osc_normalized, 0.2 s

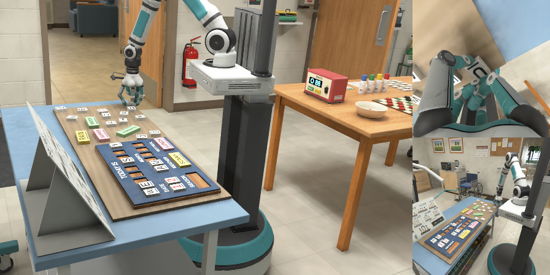R 398 -259 32, 0 0 -100, -98 -18 0, 35, tips 0 -37 146, -20 7 93, 11 16 148, -12 17 148, 13 4 122. Base. Camera 769 1767 684, -33 -87 -37, -94 33 7

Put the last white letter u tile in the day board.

[0.004, 0.053, 0.102, 0.001, 0.003, 0.063, 0.74, 0.000, 0.000, 0.000, 0.000, 0.000, 0.000, 0.000, 0.000, 0.000, 0.000, 0.000, 0.000, 0.000, 0.000, 0.000, 0.000, 0.000, 0.000]
